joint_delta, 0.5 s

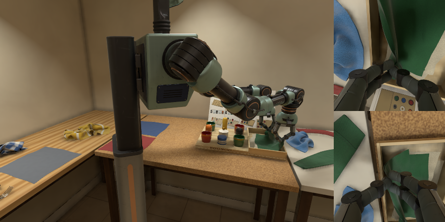R joints 50 -16 47 -4 -94 -132, 646 -58 92, 3 11 -99, -81 59 4, 0, tips 0 -5 144, 12 7 145, -12 5 146. L joints 54 -11 35 -6 -72 -26, 726 107 79, 29 -5 -95, -77 57 -27, 0, tips 0 9 146, 12 -1 147, -12 -2 146. Torso joints 745. Base. Camera -147 -764 510, 26 93 -28, 96 -28 -2

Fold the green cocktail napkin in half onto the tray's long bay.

R505495512530448508500t500505498i500496499m500497498 L488503564501419489500t500492496i500507497m500505497 B500500500
